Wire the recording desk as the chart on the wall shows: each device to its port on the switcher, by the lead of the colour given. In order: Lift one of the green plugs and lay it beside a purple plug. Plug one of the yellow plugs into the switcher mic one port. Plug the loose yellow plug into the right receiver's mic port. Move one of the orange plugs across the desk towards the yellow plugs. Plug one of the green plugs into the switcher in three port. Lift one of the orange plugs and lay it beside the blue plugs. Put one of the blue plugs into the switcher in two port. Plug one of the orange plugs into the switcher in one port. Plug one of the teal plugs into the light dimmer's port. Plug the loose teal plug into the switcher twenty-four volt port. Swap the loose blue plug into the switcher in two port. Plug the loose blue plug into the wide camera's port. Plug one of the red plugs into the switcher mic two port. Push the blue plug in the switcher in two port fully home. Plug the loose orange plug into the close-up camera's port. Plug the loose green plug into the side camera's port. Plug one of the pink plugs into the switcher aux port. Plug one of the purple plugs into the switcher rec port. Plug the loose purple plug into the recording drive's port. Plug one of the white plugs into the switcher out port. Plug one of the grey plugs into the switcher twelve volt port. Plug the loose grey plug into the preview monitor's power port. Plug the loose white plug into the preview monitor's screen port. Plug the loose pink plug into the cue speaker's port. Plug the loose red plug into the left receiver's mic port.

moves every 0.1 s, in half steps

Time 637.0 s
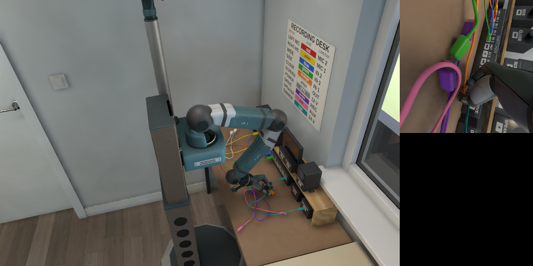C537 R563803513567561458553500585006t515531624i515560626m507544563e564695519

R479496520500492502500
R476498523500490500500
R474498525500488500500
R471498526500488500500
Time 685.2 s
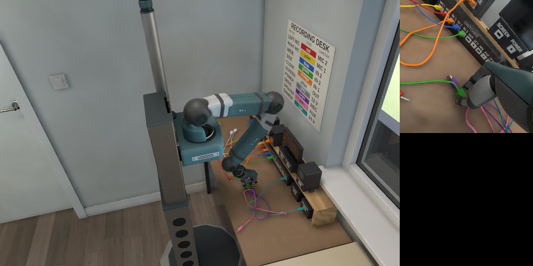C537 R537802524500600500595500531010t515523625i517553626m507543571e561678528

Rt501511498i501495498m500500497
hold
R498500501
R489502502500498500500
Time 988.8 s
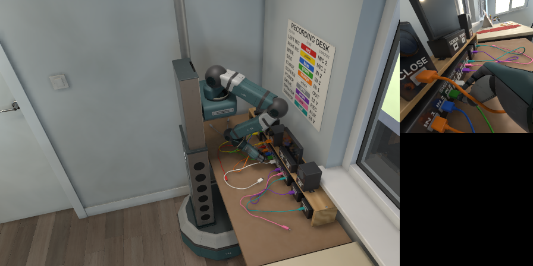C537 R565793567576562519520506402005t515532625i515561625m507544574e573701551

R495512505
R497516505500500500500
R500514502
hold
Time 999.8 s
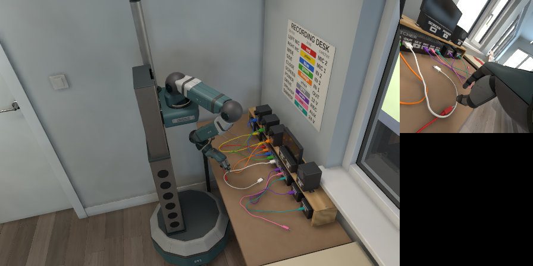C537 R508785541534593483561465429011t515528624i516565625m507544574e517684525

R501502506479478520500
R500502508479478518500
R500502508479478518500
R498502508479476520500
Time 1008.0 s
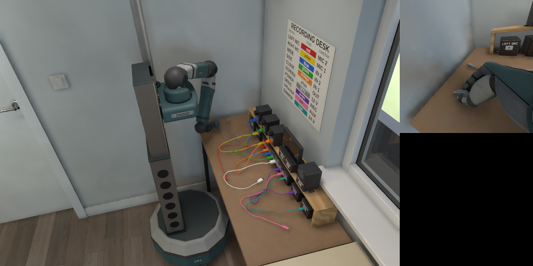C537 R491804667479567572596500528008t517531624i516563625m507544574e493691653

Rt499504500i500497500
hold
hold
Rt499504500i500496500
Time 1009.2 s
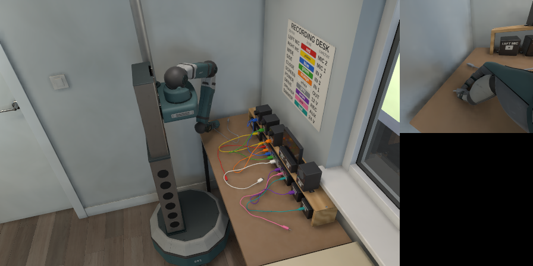C537 R491804667479567571596500528000t517536624i517558625m507544571e493691653

Rm500500497
Rm500500497
hold
Rt500517494m500500497
hold
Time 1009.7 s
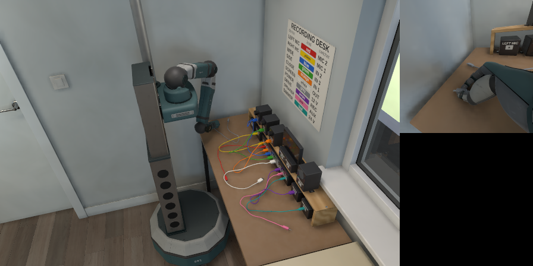C537 R491804667479567571596500528000t517537624i517558625m507544566e493691653

R502490499m500500497
R503472497
R505452497498502501500t501515495i501486495m500501498
R509440496495504505500t501509497i500491497m500501498
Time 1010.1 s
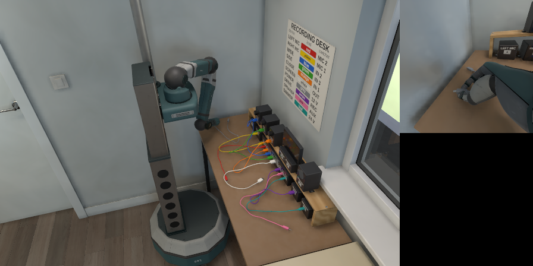C537 R491797667479568571596501527000t516537624i517558625m507544564e495686654

R513434499491506510500t501507498i500493498
R516428500486508515500t501508497i501492497
R520424501481510518500t501511496i501490496
R522422501478510522500t501513496i501488496
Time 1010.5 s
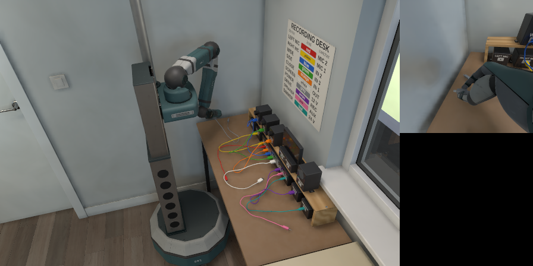C537 R495782666476573564597515519000t517536624i516558625m507545563e498664655

R522424503478512522500t501514495i502487495
R520422501479510520500t502516494i503485494
R520422501479510518500t501517493i503483493
R520422501479510518500
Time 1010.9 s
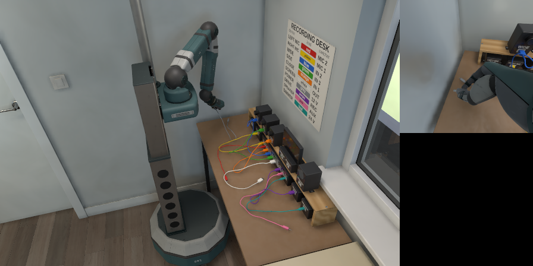C537 R499766666470578555595531508000t517537624i516558625m507545563e498635648

R520422503482508516500t501517494
R518422502482506514500
R518422502485504513500
R518422504485504511500
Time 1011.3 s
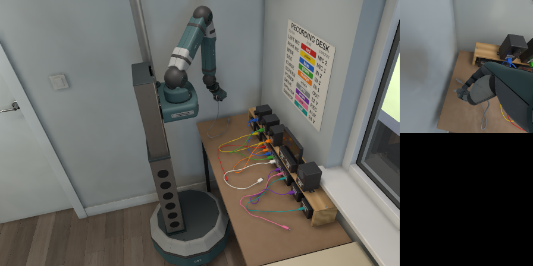C537 R503749666465581547592540499000t516537624i516558625m507545563e491611635

R516422504486502509500
R516422504488502507500
R516424504488500507500
R516424504488500507500
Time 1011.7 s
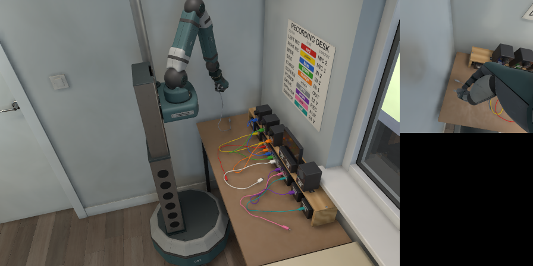C537 R506733667460582541589545495000t516537624i516558625m507545563e483596621

R512434503490500506500
R508450502493500504500
R505468503495500503500t501515495i502486495
R503486503t501509497i501492497
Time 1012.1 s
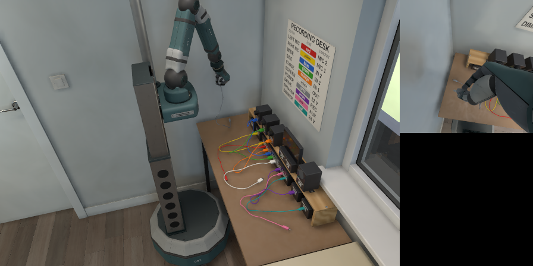C537 R507724667458583537588548492000t516537624i516558625m507545563e477590613

Rt501507498i501493498
hold
hold
hold
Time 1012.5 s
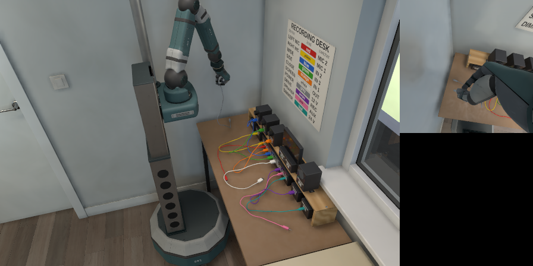C537 R507724667458583537587548492001t517536624i516559625m507545563e477590612

hold
hold
hold
hold
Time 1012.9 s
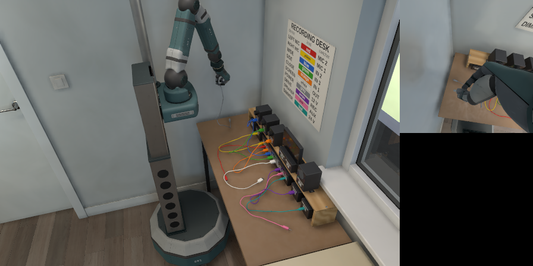C537 R507724667458583537587548492001t517536624i516559625m507545563e477590613

hold
R502472499496496501500
R504444499493494503500
R505424497491492502500t501509497
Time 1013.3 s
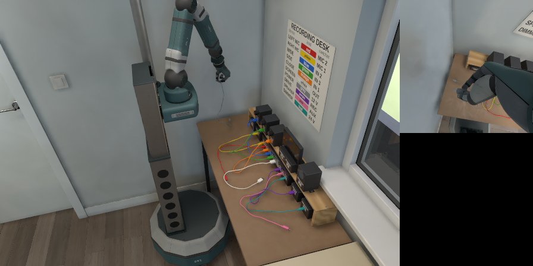C537 R508716667456584533587548493001t517536624i516559625m507545563e474588609

R503420497491490504500t500508498
R504416499489488504500i501491497
R504416501489488504500t501510497i502489497
R504416499491488504500t501512496i502488496
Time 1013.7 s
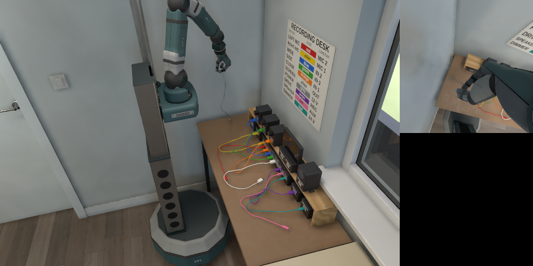C537 R508699666452584524586550497000t516536624i516559625m507545563e467584599

R503416497491490504500t501514495i502486495
R505416497491490504500t502516494i503485494
R505418495491492504500t502518493i503483493
R506422491491492504500t502517493
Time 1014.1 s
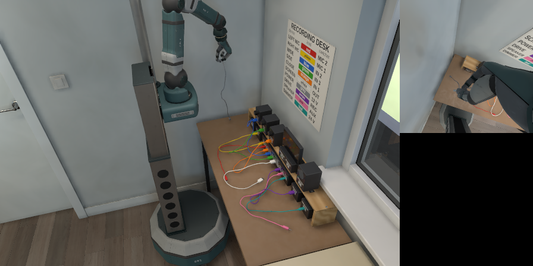C537 R509681664448584516585553499000t516537624i516558625m507545563e462582592

R507424489493492504500
R507424487493494504500
R508424485493494504500
R508426483495494505500
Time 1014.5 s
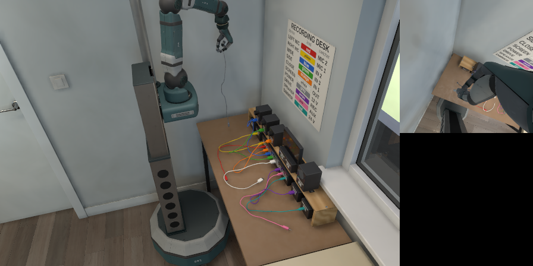C537 R511665661445583509584555501000t516537624i516558625m507545563e459582588

R510428482495496503500
R511430478495498503500
R513432472495500503500
R515436464495502503500
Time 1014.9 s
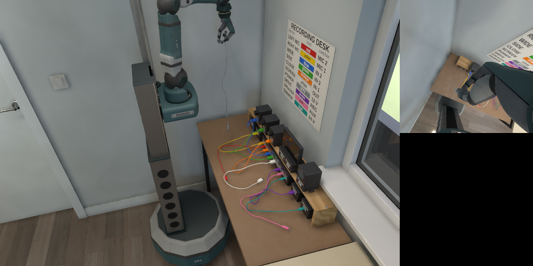C537 R513650656444582506583556500000t516537624i516558625m507545563e457581586

R516442457495506503500
R521450447497510503500
R525460438498514501500
R526472432498518501500
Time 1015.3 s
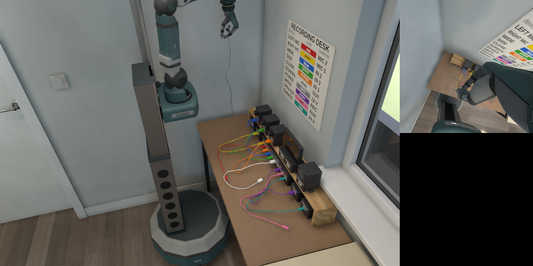C537 R518640644443582510581558492000t516537624i516558625m507545563e454581583

R527480428498520501500
R528490424500524502500
R529496423500526500500
R527498420500526500500
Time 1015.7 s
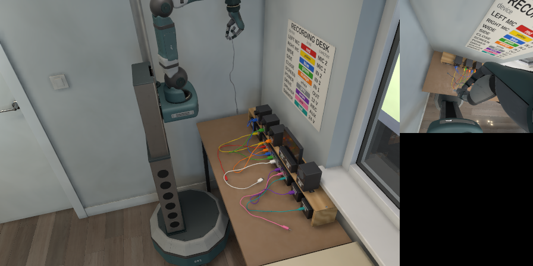C537 R524638629445581520578558477000t516537624i516558625m507545563e450581580

R527498420500526500500
R527500420500528500500
R527502422500528500500
R527502422500528500500
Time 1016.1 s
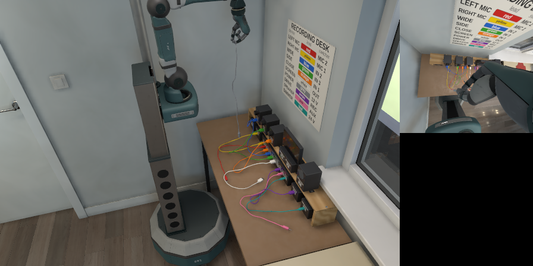C537 R529638613450581530572558462000t516537624i516558625m507545563e447581580

R527502422500528500500
R525502422500528500500
R523504421500526500500
R522504423500526500500
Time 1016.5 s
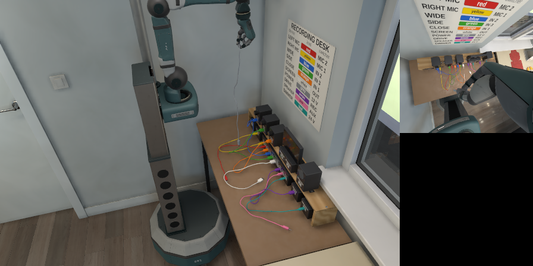C537 R534638597457581539563558448000t516537624i516558625m507545563e447581581

R522504423500526500500
R522504423500526500500
R520506423500524500500
R520506425500524498500
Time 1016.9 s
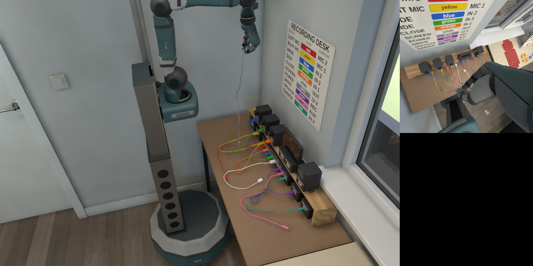C537 R539638582465581547552558438000t517537624i516558625m507545563e450581582

R520508425500522498500
R518508424500522500500
R518508424500522500500
R518508424500522500500
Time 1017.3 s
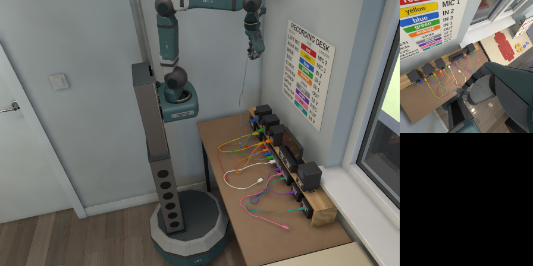C537 R543640566473581552541558430000t517537624i516558625m507545563e455581582

R518508426500520500500
R518506426500518500500
R520508427500518498500
R519508428499516498500
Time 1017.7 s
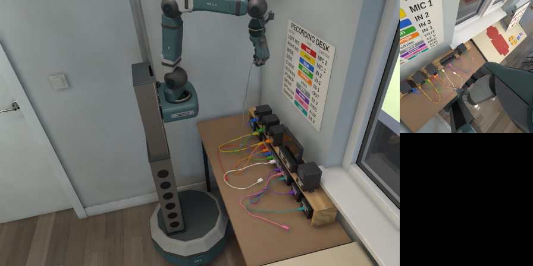C537 R547641551480581555531558425000t517537624i516558625m507545563e462582579

R520508433500514498500
R522510435500514500500
R521510437500514500500
R522510442500512500500
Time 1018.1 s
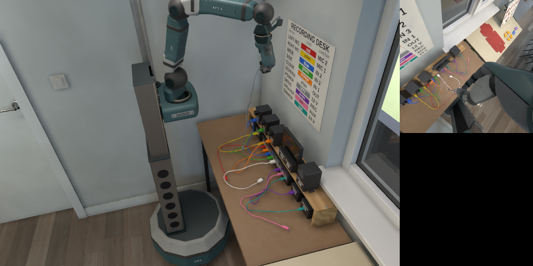C537 R552643538486581557523558422000t517537624i516558625m507545562e470583573

R522510443500510500500
R523512448499508498500
R524514450499506498500t501511496i502488496
R524512452500506500500t501507498i501493498
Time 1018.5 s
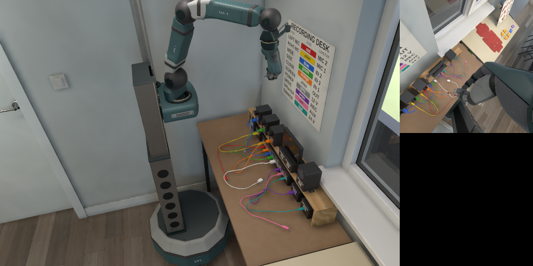C537 R557645527489581557519558421000t517537624i516558625m507545563e477586567

R523512454500506500500
R525514457500506500500
R524514460500506500500
R523514462
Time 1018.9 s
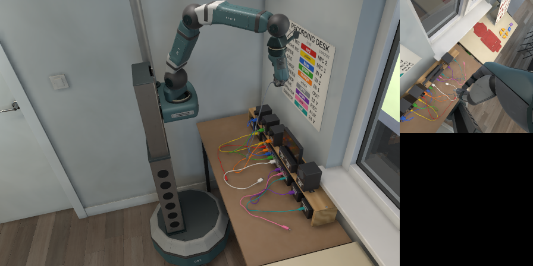C537 R562648518491581558516559420001t517536624i516559625m507545563e484590561

R522512466499502498500
R515508479499502498500
hold
R500500500
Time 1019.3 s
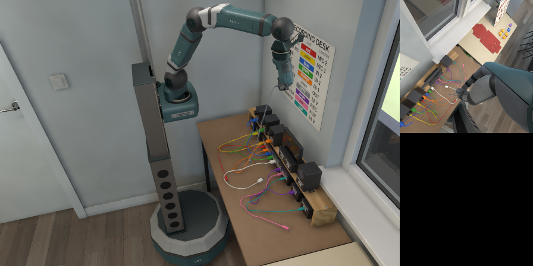C537 R565649514492581558515558420001t517536624i516559625m507545562e488592558

hold
hold
hold
R510504486500502500500
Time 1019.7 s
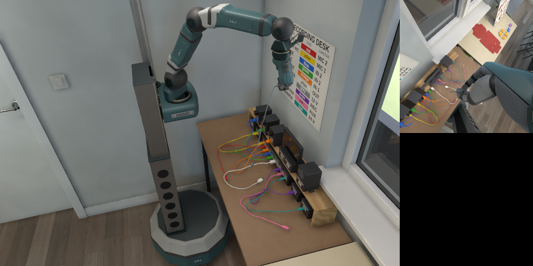C537 R565649514493582557515558420001t517536624i516559625m507545563e488592558

R520510470
R526516461500504500500
R528516461
R525514465500502500500
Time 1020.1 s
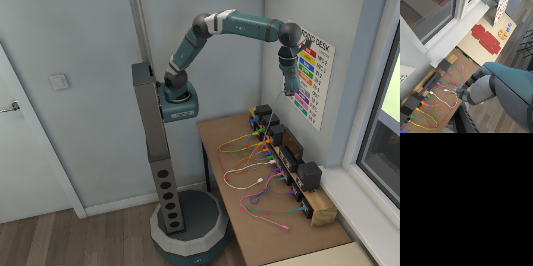C537 R570652506494581558514558420001t517536624i516559625m507545562e494597552

R524514467500502500500
R525514463500504500500
R525514463
R522514466500502500500
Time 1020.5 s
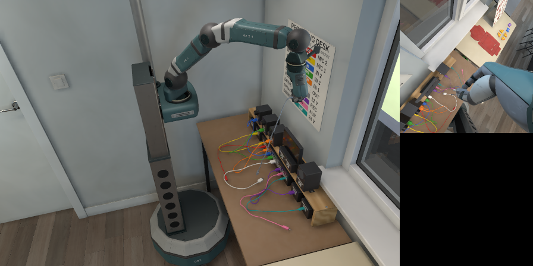C537 R576655498494581558512558420001t517536624i516559625m507545563e501605546

R519512474500502500500
R512506484
hold
R500500500
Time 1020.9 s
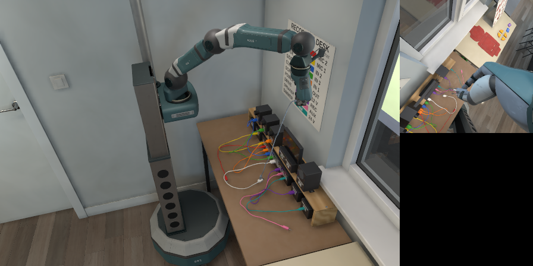C537 R578657495495581558511558420001t517536624i516559625m507545563e504610542

hold
hold
hold
hold
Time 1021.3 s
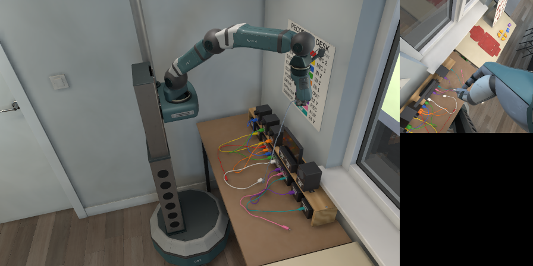C537 R578657495495581558511558420001t517536624i516559625m507545563e504610542

hold
hold
hold
hold
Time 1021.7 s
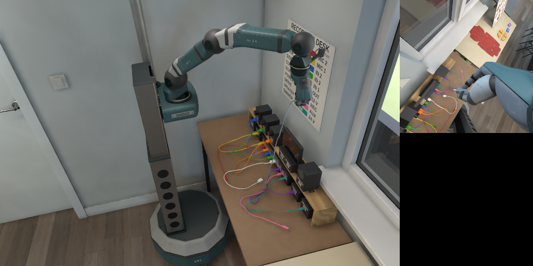C537 R578657495495581558511558419001t517536624i516559625m507545563e504610542

hold
hold
hold
hold
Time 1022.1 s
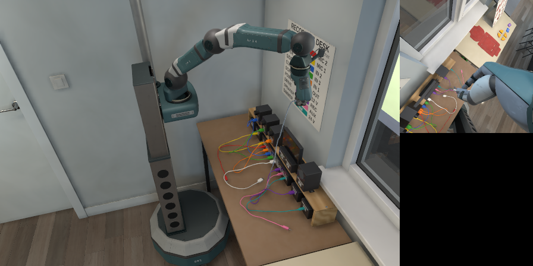C537 R578657495495581558511558419001t517536624i516559625m507545563e504610542

hold
hold
hold
hold
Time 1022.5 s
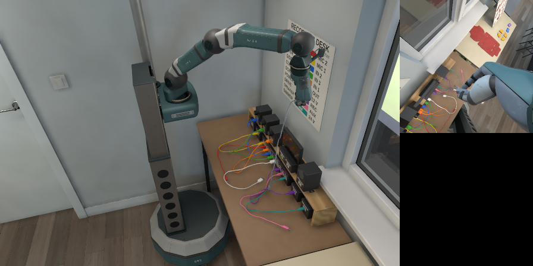C537 R578657495495581558511558419001t517536624i516559625m507545562e504610542

Rt499507498
hold
hold
hold
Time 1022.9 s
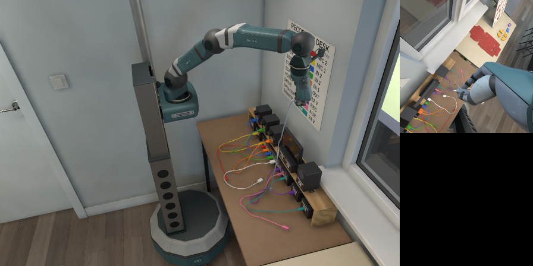C537 R578657495495581558511558419001t515536624i516559625m507545563e504610542

Rt501508498
hold
hold
hold
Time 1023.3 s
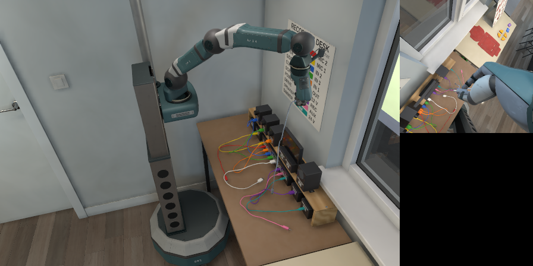C537 R578657495495581558511558419001t515536624i516559625m507545563e504610542

hold
hold
hold
hold
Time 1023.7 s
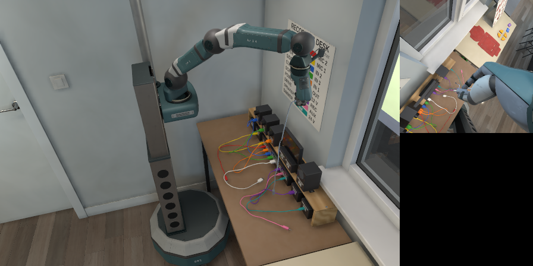C537 R578657495495581558511558419001t515536624i516559625m507545563e504610542

hold
hold
hold
Rt502508498
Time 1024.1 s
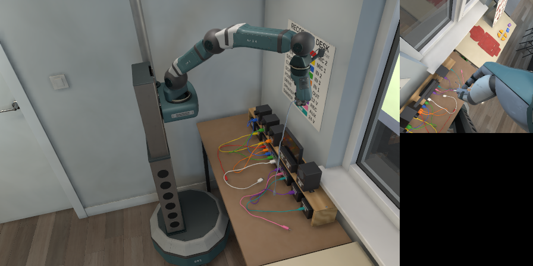C537 R578657495495581558511558419001t515536624i516559625m507545563e504610542

hold
hold
hold
hold
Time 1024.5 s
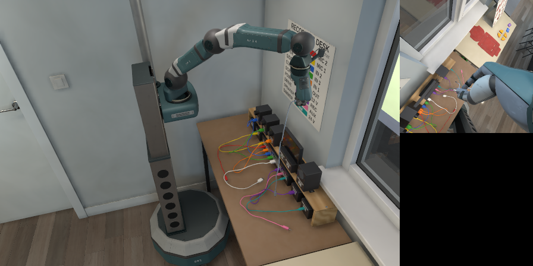C537 R578657495495581558511558419001t516536624i516559625m507545563e504610542

hold
hold
hold
hold
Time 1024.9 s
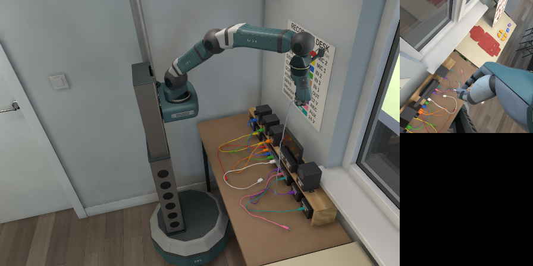C537 R578657495495581558511558419001t516536624i516559625m507545563e504610542

hold
hold
hold
hold
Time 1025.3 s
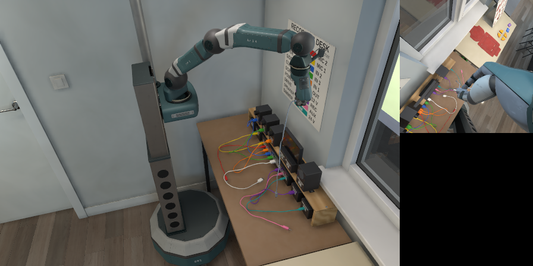C537 R578657495495581558511558419001t516536625i516559625m507545563e504610542

hold
hold
hold
hold
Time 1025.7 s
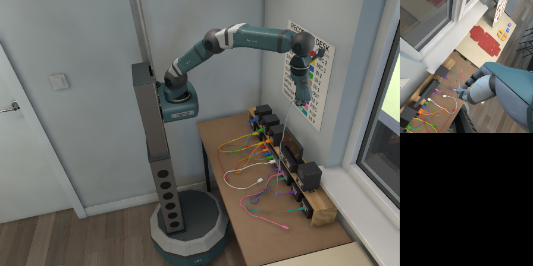C537 R578657495495581558511558419001t516536625i516559625m507545563e504610542

hold
hold
hold
hold
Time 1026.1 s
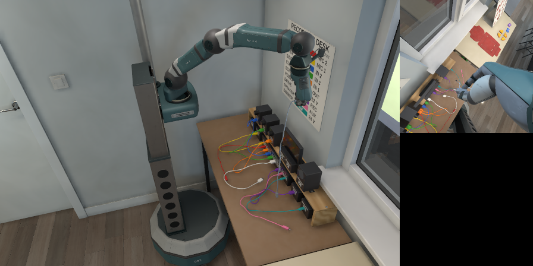C537 R578657495495581558511558419001t516536625i516559625m507545563e504610542

hold
hold
hold
hold
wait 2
